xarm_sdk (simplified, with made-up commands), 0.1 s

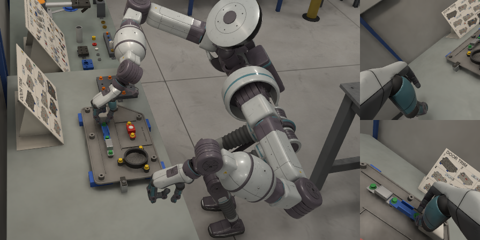R 711 124 86, 0 0 -100, 98 19 0, 2, tips 21 42 153, 24 74 154, 9 55 79. L 518 665 194, 1 -1 -100, -100 2 -1, 29, tips 22 -24 153, 22 -93 155, 9 -54 92. Base. Camera 717 1616 1348, -17 -75 -64, -98 14 10
right.set_servo_cartesian([710.6, 123.7, 85.8, -180.0, 0.1, 101.0])
right.set_gripper_position(17)
right.move_thumb(21.0, 42.1, 152.7)
right.move_index(24.4, 74.2, 154.2)
right.move_middle(9.0, 55.4, 79.2)
left.set_servo_cartesian([518.2, 664.6, 193.7, -179.4, -0.7, -91.4])
left.set_gripper_position(207)
left.move_thumb(21.6, -24.0, 153.1)
left.move_index(21.6, -92.5, 154.8)
left.move_middle(8.8, -54.2, 92.4)
base.move(0.0, 0.0, 0.0)

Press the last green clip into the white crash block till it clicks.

right.set_servo_cartesian([709.8, 123.0, 99.8, -179.9, 0.1, 101.1])
right.set_gripper_position(91)
right.move_thumb(21.0, 34.1, 152.7)
right.move_index(22.4, 82.2, 154.2)
right.move_middle(9.0, 54.4, 85.0)
left.set_servo_cartesian([518.3, 664.5, 193.7, -179.4, -0.7, -91.4])
left.move_thumb(21.3, -23.7, 153.1)
left.move_index(21.6, -92.1, 154.1)
left.move_middle(8.8, -54.3, 92.6)
base.move(0.0, 0.1, 0.0)
